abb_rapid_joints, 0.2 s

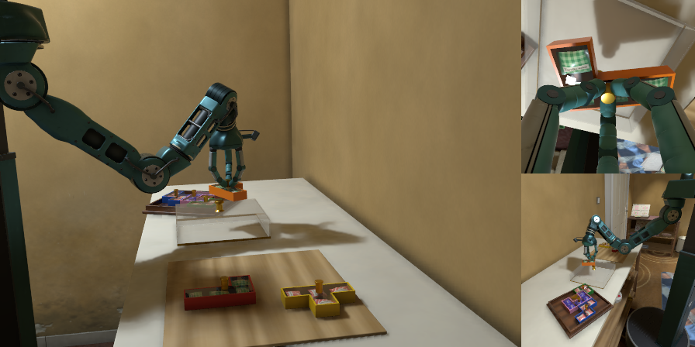R joints -43 44 94 38 -112 140, 397 387 940, 1 0 -100, 29 -96 0, 7, tips 0 -12 152, 10 6 152, -10 6 152. Torso joints 583. Base. Camera 923 -906 1214, -31 93 -18, 95 31 -3
MoveAbsJ [-43.4,44.2,94.4,38.3,-112.3,139.8], vmax, fine, tool0;
g_MoveTo 7.4;
Set_thumb [0.0,-12.3,151.7];
Set_index [10.3,5.9,152.3];
Set_middle [-10.3,5.9,152.2];
Set_torso [583.4];
Set_base [0.0,0.0,0.0];

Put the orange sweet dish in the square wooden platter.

MoveAbsJ [-50.9,43.7,95.5,38.0,-112.5,140.6], vmax, fine, tool0;
g_MoveTo 0.0;
Set_thumb [0.0,-1.3,145.7];
Set_index [-6.6,-3.4,141.8];
Set_middle [5.8,-3.1,142.2];
